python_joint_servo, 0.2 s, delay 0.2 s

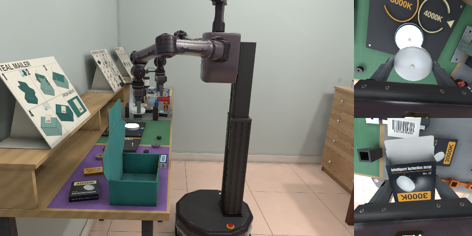R joints 111 54 -119 124 -74 3 141, 390 -219 153, 0 0 -100, 28 -96 0, 88. L joints 95 32 -106 95 -71 4 -14, 497 114 122, 2 -7 -100, 23 -97 7, 83. Torso joints 810. Base. Camera 311 1614 504, -2 -96 -28, -100 1 3
right.servo_j([1.930, 0.947, -2.076, 2.156, -1.283, 0.057, 2.457])
right.gripper.move(0.088)
left.servo_j([1.653, 0.559, -1.858, 1.655, -1.247, 0.063, -0.246])
left.gripper.move(0.083)
torso.move(0.810)
base.move(0.000, 0.000, 0.000)

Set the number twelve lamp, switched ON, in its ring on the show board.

right.servo_j([1.927, 0.946, -2.078, 2.155, -1.280, 0.053, 2.456])
right.gripper.move(0.084)
left.servo_j([1.651, 0.543, -1.869, 1.538, -1.245, 0.101, 0.293])
left.gripper.move(0.080)
torso.move(0.811)
